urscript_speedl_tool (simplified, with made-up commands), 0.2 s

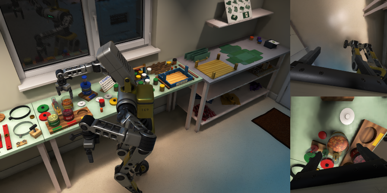R -637 1158 1469, 0 100 0, 93 0 -37, 110. L -262 972 763, 0 100 0, -4 0 100, 110. Base. Camera 1307, 1 62 79, 100 -1 0

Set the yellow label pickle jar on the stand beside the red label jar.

right: speedl(in_tool([0.001, -0.007, 0.067, 0.00, 0.00, 0.00]), a=5)
right: rq_move(0)
left: speedl(in_tool([0.000, 0.000, 0.000, 0.00, 0.00, 0.00]), a=5)
left: rq_move(0)
set_base([0.000, 0.000, 0.00])
